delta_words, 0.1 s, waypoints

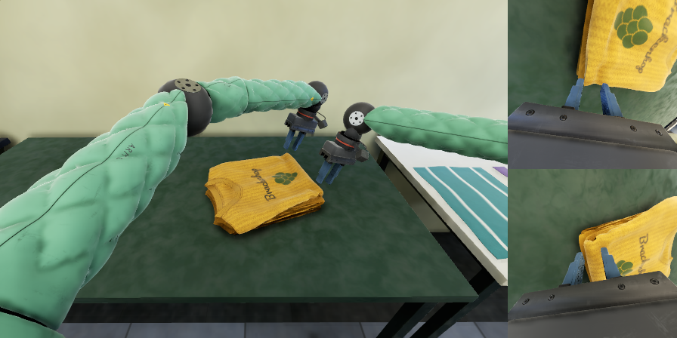R 223 457 569, -34 93 -13, -87 -36 -35, 32. L 141 455 773, -34 93 -14, -86 -37 -35, 32. Base. Head 0 35. Camera 564, 0 59 81, 100 0 0

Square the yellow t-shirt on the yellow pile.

R up 9 tipright 1 L up 9 tipaway 1 tipright 2 B500499500 E499500
